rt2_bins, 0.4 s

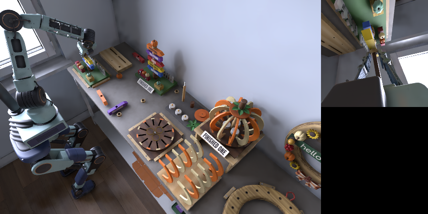R 432 255 172, 0 63 -77, -100 -1 0, 28. Base. Camera 95 -972 1053, 39 49 -78, 77 -63 -1

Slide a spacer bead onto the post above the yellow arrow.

0 128 128 128 128 128 128 183 128 128 128
